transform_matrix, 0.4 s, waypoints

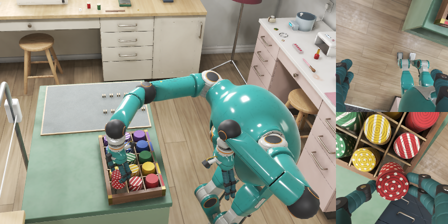R 613 -12 127, -1 2 -100, -32 95 2, 47, tips 0 -32 145, 12 32 146, -12 32 147. L 330 251 248, -1 -1 -100, 0 -100 1, 126, tips 0 75 145, 12 -74 147, -12 -74 147. Base. Camera 915 924 1242, -37 -68 -63, -90 43 6
right matrix: -0.946 -0.323 -0.007 0.613 -0.323 0.946 0.017 -0.012 0.002 0.018 -1.000 0.127; gripper: 0.047; thumb: 0.000 -0.032 0.145; index: 0.012 0.032 0.146; middle: -0.012 0.032 0.147
left matrix: 1.000 0.000 -0.006 0.330 0.000 -1.000 -0.006 0.251 -0.006 0.006 -1.000 0.248; gripper: 0.126; thumb: 0.000 0.075 0.145; index: 0.012 -0.074 0.147; middle: -0.012 -0.074 0.147
base: 0.000 0.000 0.000

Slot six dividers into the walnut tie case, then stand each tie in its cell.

right matrix: -0.946 -0.324 -0.008 0.614 -0.324 0.946 0.018 -0.012 0.001 0.019 -1.000 0.082; gripper: 0.032; thumb: 0.000 -0.017 0.142; index: 0.012 0.019 0.144; middle: -0.012 0.018 0.144
left matrix: 1.000 0.000 -0.007 0.330 0.000 -1.000 -0.006 0.251 -0.007 0.006 -1.000 0.247
